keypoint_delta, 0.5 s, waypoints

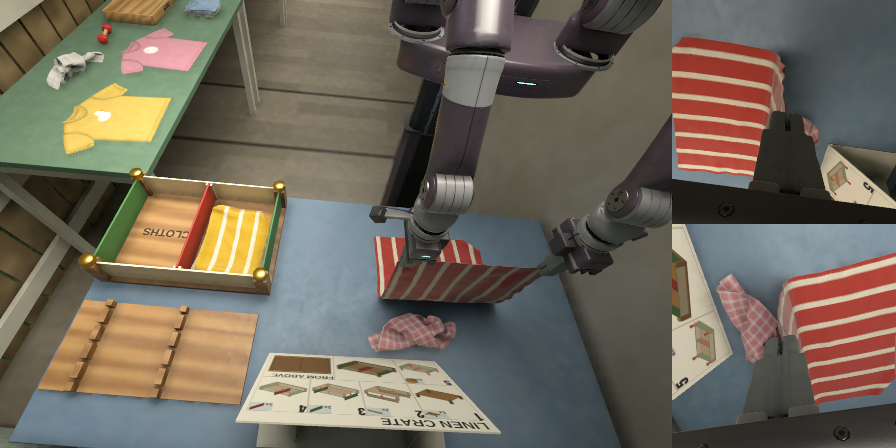R 187 575 299, 0 100 0, 6 0 100, 2. L 487 572 285, 0 100 -1, -5 -1 -100, 2. Base. Camera 1644, 5 83 55, 100 -6 0

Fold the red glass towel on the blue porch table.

R499432498501499509501499500 L500428497499500501499499510 B500499500
